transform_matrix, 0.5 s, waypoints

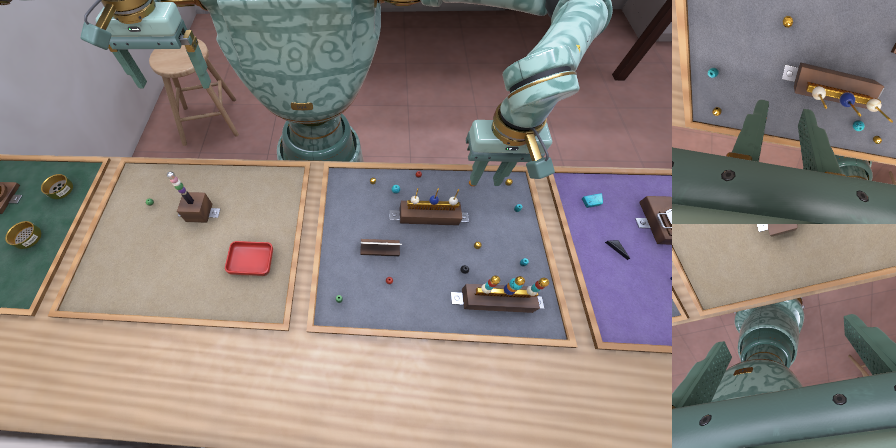R 373 -176 258, 0 0 -100, 0 -100 0, 110. L 481 393 133, -1 0 -100, -1 -100 0, 31. Base. Camera 881 167 657, -49 -7 -87, -6 100 -5
right matrix: 1.000 0.000 -0.001 0.373 0.000 -1.000 0.000 -0.176 -0.001 0.000 -1.000 0.258; gripper: 0.110
left matrix: 1.000 -0.010 -0.009 0.481 -0.010 -1.000 0.001 0.393 -0.009 -0.001 -1.000 0.133; gripper: 0.031
base: 0.000 0.000 0.000

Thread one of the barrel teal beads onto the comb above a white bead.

right matrix: 1.000 0.000 0.000 0.373 0.000 -1.000 0.000 -0.175 0.000 0.000 -1.000 0.259
left matrix: 1.000 -0.010 -0.010 0.466 -0.010 -1.000 0.004 0.492 -0.010 -0.004 -1.000 0.073
